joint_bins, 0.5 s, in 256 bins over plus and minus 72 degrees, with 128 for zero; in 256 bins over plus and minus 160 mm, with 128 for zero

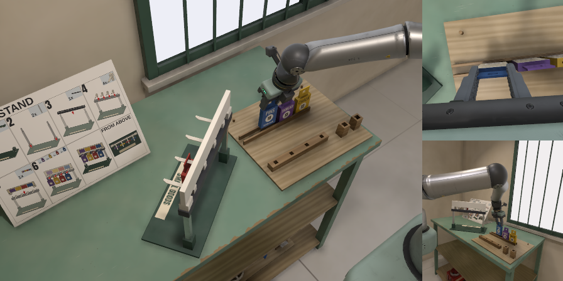R joints 51 73 73 102 87 -59 -123, 635 -53 127, 32 -2 -95, -7 -100 0, 39. Torso joints 582. Camera 25 591 980, 53 -37 -76, -58 -82 0

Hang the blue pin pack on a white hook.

102 119 131 108 139 104 175 85 128
